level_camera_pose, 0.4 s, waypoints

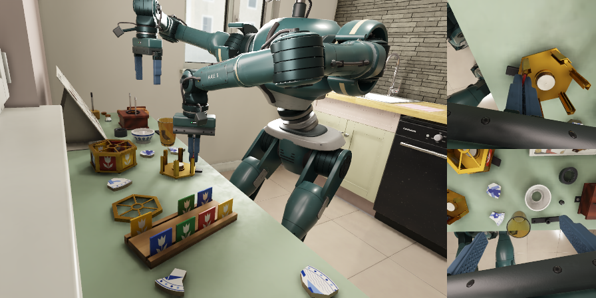R -239 106 909, 0 100 0, -67 0 74, 110. L -63 290 712, 1 100 0, -100 1 -4, 2. Base. Camera 339, 3 34 94, 100 -8 0
R440526477500600500433500574110 L484573428501600500400501496002 B500500500

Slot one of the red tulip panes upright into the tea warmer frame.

L484573428501600500400501496000
